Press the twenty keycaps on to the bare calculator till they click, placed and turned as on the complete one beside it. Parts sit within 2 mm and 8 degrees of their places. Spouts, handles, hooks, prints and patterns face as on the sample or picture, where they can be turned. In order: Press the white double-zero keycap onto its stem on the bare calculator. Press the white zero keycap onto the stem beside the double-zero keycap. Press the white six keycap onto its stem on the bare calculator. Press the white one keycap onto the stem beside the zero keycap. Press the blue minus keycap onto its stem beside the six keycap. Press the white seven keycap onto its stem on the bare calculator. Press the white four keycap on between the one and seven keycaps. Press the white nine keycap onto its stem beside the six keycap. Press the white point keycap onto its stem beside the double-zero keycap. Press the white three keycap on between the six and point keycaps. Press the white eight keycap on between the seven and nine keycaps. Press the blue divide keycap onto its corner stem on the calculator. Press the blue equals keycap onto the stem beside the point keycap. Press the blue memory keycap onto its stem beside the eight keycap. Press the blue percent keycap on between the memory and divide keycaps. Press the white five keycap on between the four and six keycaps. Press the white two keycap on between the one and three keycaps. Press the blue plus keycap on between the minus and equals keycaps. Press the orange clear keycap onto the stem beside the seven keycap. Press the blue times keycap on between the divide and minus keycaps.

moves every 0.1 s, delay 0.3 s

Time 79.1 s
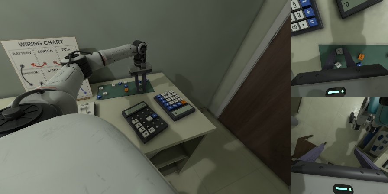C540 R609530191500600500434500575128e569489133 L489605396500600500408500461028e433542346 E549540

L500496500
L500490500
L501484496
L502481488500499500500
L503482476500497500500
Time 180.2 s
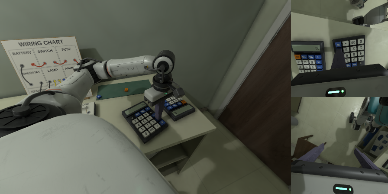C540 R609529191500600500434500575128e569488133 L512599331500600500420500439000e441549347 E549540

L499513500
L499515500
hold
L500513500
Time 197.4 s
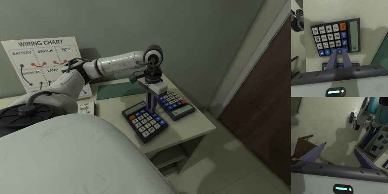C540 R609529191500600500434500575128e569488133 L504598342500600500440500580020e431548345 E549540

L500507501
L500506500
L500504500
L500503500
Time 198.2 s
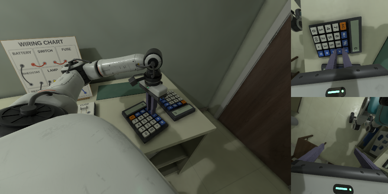C540 R609529191500600500434500575128e569488133 L504600343500600500440500580020e431549345 E549540

hold
hold
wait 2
L500499500
L500496500
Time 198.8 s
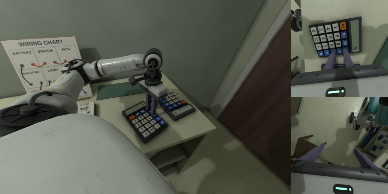C540 R609529191500600500434500575128e569488133 L504600343500600500440500580026e431549345 E549540

L500494500
hold
hold
hold
L500500500499500500474
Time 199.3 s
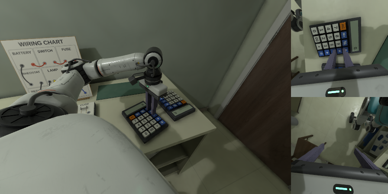C540 R609529191500600500434500575128e569488133 L504599343500600500440500580026e431548345 E549540

hold
hold
hold
hold
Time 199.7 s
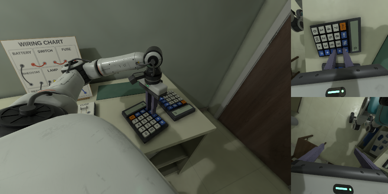C540 R609529191500600500434500575128e569488133 L504599342500600500440500580026e431548345 E549540

hold
L500502500
L500504500
L499508500
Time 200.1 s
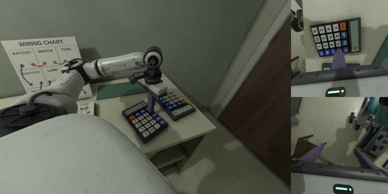C540 R609529191500600500434500575128e569488133 L504599342500600499440501580000e431548345 E549540

L499511500
L499513500500500501500
L499516500
hold
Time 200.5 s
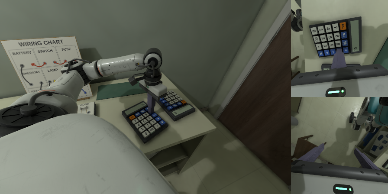C540 R609529191500600500434500575128e569488133 L504600343501600500440500580000e430549345 E549540

L499514500
L499507500
L499495500
L499490500
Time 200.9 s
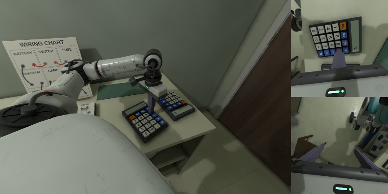C540 R609530191500600500434500575128e569488133 L504601343500600500440500580000e431549345 E549540

L500491499
hold
hold
hold
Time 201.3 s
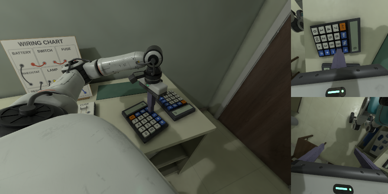C540 R609529191500600500434500575128e569488133 L504598342500600500440500580000e431548345 E549540

L501494501500499500540
L503488502500498500540
L506480504500498500540
L508474505500497500540e512487505
L509471506500496500540e512479505
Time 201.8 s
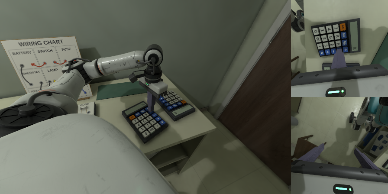C540 R609529191500600500434500575128e569488133 L504596343500600500439500579000e432548345 E549540

L509472506500496500539e512479504
L508480505500496500500e509483503
L505488504e506489502
L503494502500499500500
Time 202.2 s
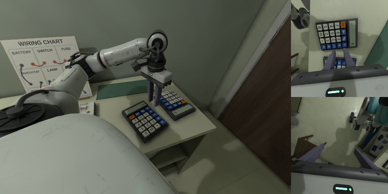C540 R609529191500600500434500575128e569488133 L507585345500600500435500576040e437542347 E549540

hold
L500501500
hold
hold
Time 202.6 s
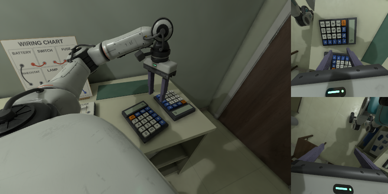C540 R609529191500600500434500575128e569488133 L510579346500600500432500574060e440537348 E549540

hold
hold
hold
hold
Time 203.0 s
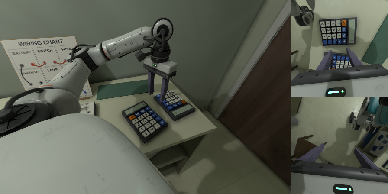C540 R609529191500600500434500575128e569488133 L510579346500600500432500574060e440537348 E549540

hold
hold
hold
hold
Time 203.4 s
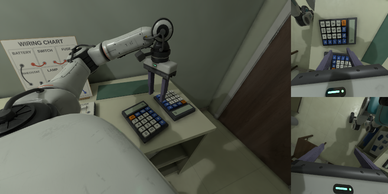C540 R609529191500600500434500575128e569488133 L510579346500600500432500574060e440538348 E549540

done
